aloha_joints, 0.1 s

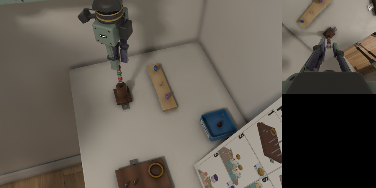R joints -55 116 79 99 62 95 -159, 700 -1 972, 1 0 -100, -93 -36 -1, 22. Torso joints 583. Camera 401 -405 1495, 40 43 -81, 70 -72 -4
[-0.966, 2.033, 1.383, 1.733, 1.087, 1.660, -2.774, 0.19, 0.583]

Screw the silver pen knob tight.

[-0.960, 2.031, 1.387, 1.725, 1.082, 1.666, -2.772, 0.00, 0.583]
